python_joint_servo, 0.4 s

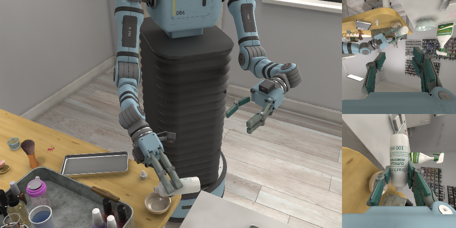R joints 33 13 61 45 -36 57, 661 -253 72, 88 24 -42, 43 1 90, 37. L joints 37 -3 72 65 -73 -65, 560 -15 172, 38 -89 -26, 92 39 0, 68. Torso joints 281. Camera 1219 -423 721, -78 24 -58, 29 96 0
right.servo_j([0.582, 0.224, 1.063, 0.789, -0.630, 1.000])
right.gripper.move(0.037)
left.servo_j([0.642, -0.057, 1.254, 1.126, -1.273, -1.127])
left.gripper.move(0.068)
torso.move(0.281)

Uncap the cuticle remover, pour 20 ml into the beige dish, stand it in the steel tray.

right.servo_j([0.583, 0.234, 1.032, 0.893, -0.610, 0.960])
right.gripper.move(0.026)
left.servo_j([0.641, -0.057, 1.255, 1.126, -1.273, -1.127])
